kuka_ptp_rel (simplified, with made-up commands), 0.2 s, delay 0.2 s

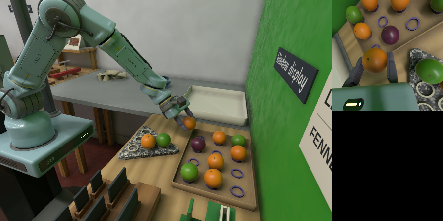R joints 2 40 31 107 -114 44 -61, 658 148 77, 69 -12 -71, -34 -92 -17, 50. Torso joints 474. Base. Camera 773 -408 426, -29 85 -45, 94 33 2

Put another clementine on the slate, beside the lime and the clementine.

PTP_REL {A1 -1.41, A2 -2.61, A3 0.02, A4 4.23, A5 2.90, A6 6.09, A7 3.36}
GRIP(49.0)
